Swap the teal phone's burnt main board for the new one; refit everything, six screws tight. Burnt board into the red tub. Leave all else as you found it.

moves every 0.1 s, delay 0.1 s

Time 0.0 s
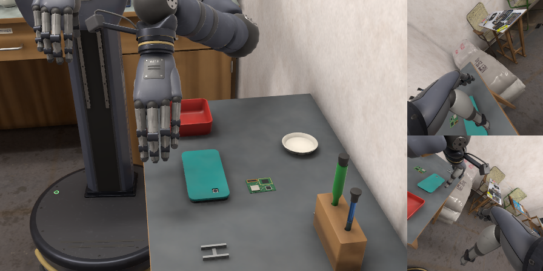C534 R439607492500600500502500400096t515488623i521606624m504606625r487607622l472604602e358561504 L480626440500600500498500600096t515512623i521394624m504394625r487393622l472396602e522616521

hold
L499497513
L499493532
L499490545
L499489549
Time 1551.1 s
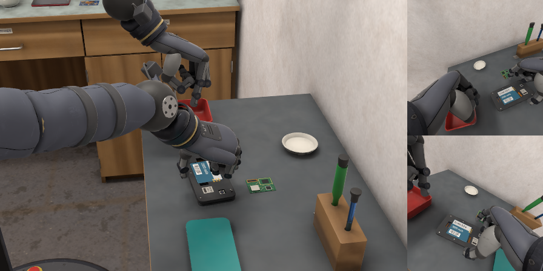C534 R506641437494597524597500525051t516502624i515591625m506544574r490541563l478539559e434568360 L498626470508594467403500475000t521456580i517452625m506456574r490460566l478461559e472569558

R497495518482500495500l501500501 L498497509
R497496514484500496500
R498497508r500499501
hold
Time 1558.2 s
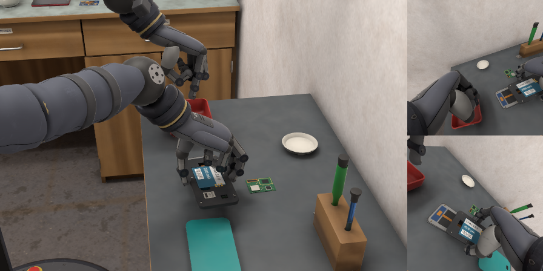C534 R505641428501600494598500520063t515509624i524587625m506587625r490543556l478541551e433571363 L497625473508594467403500475000t521456580i517452625m506456574r490460566l478461559e471567563

R501500472500502500500
R501499473500503500500
R502499473500503500500e494487487
R501500473500503500500e494487488
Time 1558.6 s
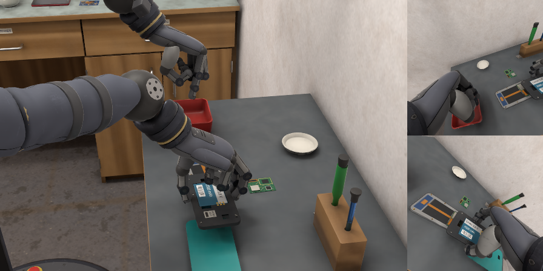C534 R505641416501600494599500517063t515509624i524587625m506587625r490543556l478541551e430566357 L497625473508594467403500475000t521456580i517452625m506456574r490460566l478461559e471567563

R501500473e493488488
R502500473500502500500e493489489
R502500473500503500500e494490491
R501503476 L500499500
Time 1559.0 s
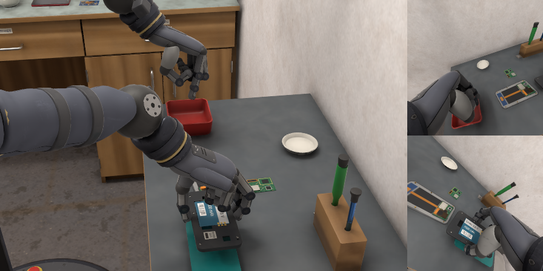C534 R506641406501600494599500514063t515509624i524587625m506587625r490543556l478541551e427562353 L497625473508594467403500475000t521456580i517452625m506456574r490460566l478461559e471568563

R501508481500501500500
R501511488
R500511494
R500507498
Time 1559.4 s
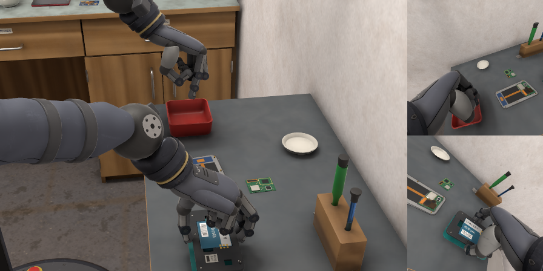C534 R506644398500600494599500512063t515509624i524587625m506587625r490543556l478541551e426560352 L497625473508594467403500475000t521456580i517452625m506456574r490460566l478461559e471567563

hold
hold
hold
R500501500
R500503500501500500500
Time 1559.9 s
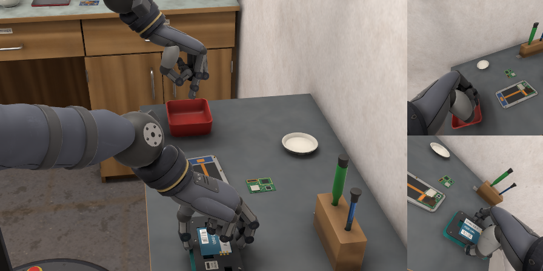C534 R506646397500600494599500512063t515509624i524587625m506587625r490543556l478541551e426561352 L497625473508594467403500475000t521456580i517452625m506456574r490460566l478461559e471567563

R500503500
R500502500
hold
R499501500
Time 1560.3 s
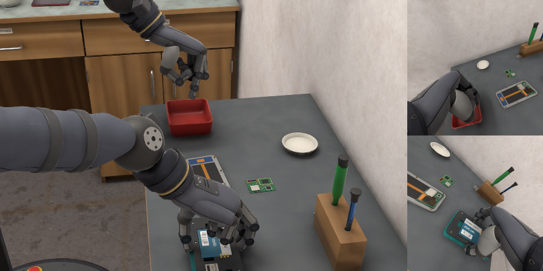C534 R506647397500600495599500512063t515509624i524587625m506587625r490543556l478541551e426562352 L497625473508594467403500475000t521456580i517452625m506456574r490460566l478461559e471567563

hold
hold
hold
R500501499
hold
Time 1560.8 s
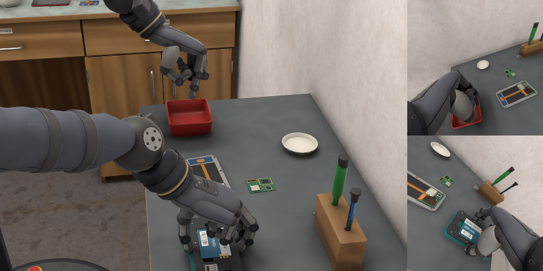C534 R506648397500600495599500512063t515509624i524587625m506587625r490543556l478541551e425562352 L497625473508594467403500475000t521456580i517452625m506456574r490460566l478461559e471567563

hold
R500501500t501509500i499495500m500495499
Rt500503500i500498500m500498500
Rt500499500i500501500m500501500
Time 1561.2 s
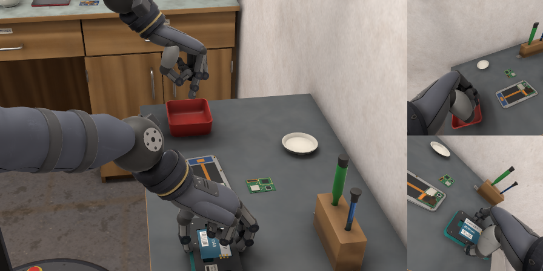C534 R506648397500600495599500512064t516509624i524587625m506587625r490543556l478541551e426562352 L497625474508594467403500475000t521456580i517452625m506456574r490460566l478461559e471567563

Rt500498500i500502500m500502500
Rt500497500i500504500m500504500
Rt500495500i500504500m500504500
Rt500492500i500505500m500505500r500500503l500500503
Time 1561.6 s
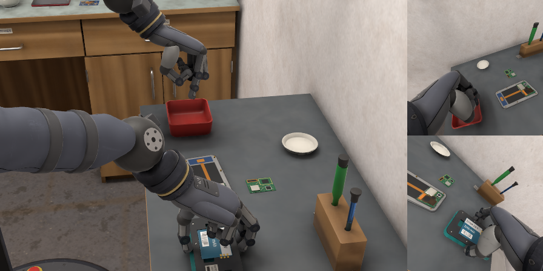C534 R506648397500600494599500512071t515505624i524591625m506591625r490543556l478541551e426562353 L497625473508594467403500475000t521456580i517452625m506456574r490460566l478461559e471567563

Rt500492500i500502500m500502500r500499504l500499503
Rt500496500r500498507l501498506
Rl500499504
Rt500502500r500500503l500500503
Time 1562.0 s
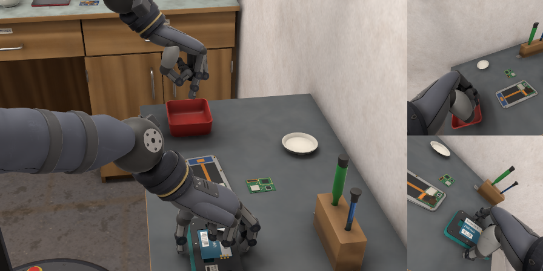C534 R506648397500600495599500512080t515499624i524593625m507593625r490541561l478539556e425562353 L497625473508594467403500475000t521456580i517452625m506456574r490460566l478461559e471567563

Rr500500502l500500502
Rr500500502
Rr500499503
Rr500500502l501500501
Rr500499501l501500501
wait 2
R500492500
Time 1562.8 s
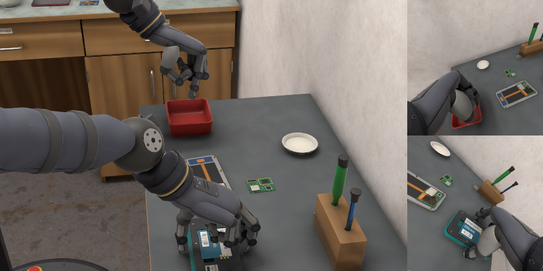C534 R506648397500600495599500512078t515500624i524593625m507593625r490540566l479539559e425562353 L497625473508594467403500475000t521456580i517452625m506456574r490460566l478461559e471567563

R500484502
R501482511501499500500
R502484522502497500500
R503487528502496500500
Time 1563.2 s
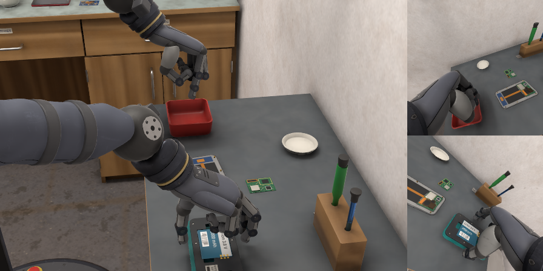C534 R506643399501600495599500512078t515500624i524593625m507593625r490540566l479539559e426560351 L497625473508594467403500475000t521456580i517452625m506456574r490460566l478461559e471567563

R504489531501495501500
R504491532501495501500e515504509
R504491533502495500500
R504490532502495500500
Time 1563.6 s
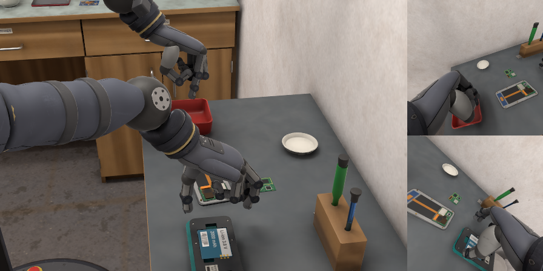C534 R508638412500600497598500519078t515500624i524593625m507593625r490540566l479539559e430562354 L497624474508594467403500475000t521456580i517452625m506456574r490460566l478461559e471567563

R503491529502496501500
R502494518501497500500
R500498507
hold
